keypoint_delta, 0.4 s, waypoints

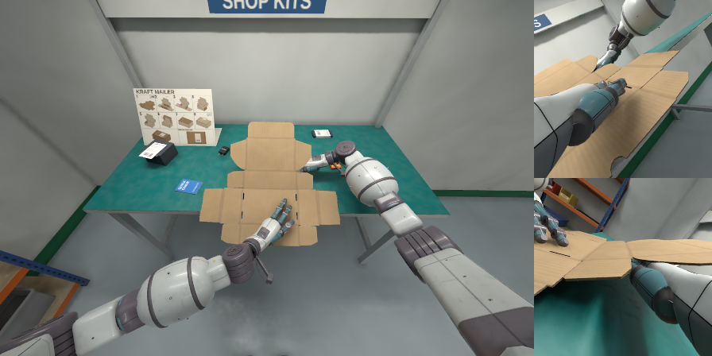R 154 662 600, -38 92 5, -92 -38 10, 34, tips 71 129 92, 38 177 120, 6 190 126. L 33 709 331, 20 90 38, -45 43 -78, 37, tips 73 -128 92, 37 -177 120, 7 -194 120. Base. Head 0 48. Camera 1451, 0 74 67, 100 0 0

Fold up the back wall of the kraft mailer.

R500500450504502500496498500t502500500i500500500m500500500 L501505507500497499487516477t501500501i500502503m497513515 B500500500 E499500
